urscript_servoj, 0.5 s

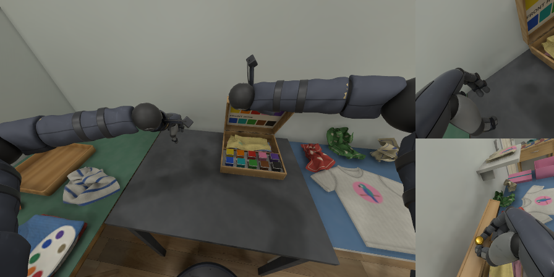R joints 112 21 -111 93 -130 103 1, 671 -169 1106, 85 -5 -53, -6 -100 0, 3, tips 16 34 124, 16 60 126, 7 45 65, -10 42 58, -21 41 52. L joints 94 51 -92 119 49 -71 72, 565 169 992, 17 -1 -99, -98 6 -17, 45, tips 15 -17 124, 24 -76 125, 6 -77 126, -10 -40 66, -21 -39 60. Torso joints 651. Base. Head 5 42. Camera 134 7 1370, 74 7 -67, 9 -100 0
servoj([1.9505, 0.3622, -1.9376, 1.6273, -2.2674, 1.7966, 0.0187]) # right
rq_move(247) # right
set_thumb([0.016, 0.034, 0.124]) # right
set_index([0.016, 0.060, 0.126]) # right
set_middle([0.007, 0.045, 0.065]) # right
set_ring([-0.010, 0.042, 0.058]) # right
set_little([-0.021, 0.041, 0.052]) # right
servoj([1.6488, 0.8984, -1.6138, 2.0741, 0.8548, -1.2379, 1.2567]) # left
rq_move(137) # left
set_thumb([0.015, -0.017, 0.124]) # left
set_index([0.024, -0.076, 0.125]) # left
set_middle([0.006, -0.077, 0.126]) # left
set_ring([-0.010, -0.040, 0.066]) # left
set_little([-0.021, -0.039, 0.060]) # left
set_torso([0.651])
set_base([0.000, 0.000, 0.0000])
set_head([0.0879, 0.7314])

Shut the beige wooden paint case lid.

servoj([1.9799, 0.3615, -1.9792, 1.6878, -2.2311, 1.8037, 0.0804]) # right
rq_move(255) # right
set_thumb([0.017, 0.040, 0.123]) # right
set_index([0.017, 0.052, 0.124]) # right
set_middle([0.007, 0.044, 0.065]) # right
set_ring([-0.010, 0.043, 0.057]) # right
set_little([-0.022, 0.042, 0.052]) # right
servoj([1.6477, 0.8997, -1.6143, 2.0759, 0.8529, -1.2374, 1.2580]) # left
rq_move(136) # left
set_thumb([0.015, -0.018, 0.124]) # left
set_base([0.000, 0.000, -0.0005])
set_head([0.0895, 0.7318])
